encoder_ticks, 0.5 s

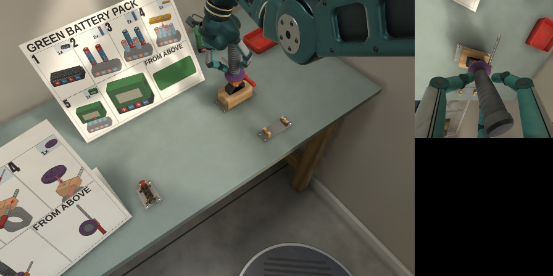R joints -29 46 47 23 -91 92, 548 255 148, 14 -26 -96, 44 -85 30, 37, tips 0 -29 152, 22 13 152, -22 13 151. Torso joints 844. Base. Camera -26 223 650, 54 13 -83, 9 -99 -10
1722,2566,2581,2308,1008,3091,37,0,-29,152,22,13,152,-22,13,151,844,0,0,2048

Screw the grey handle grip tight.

1723,2574,2567,2174,774,2391,46,0,-31,152,27,16,152,-27,15,152,844,0,0,2048
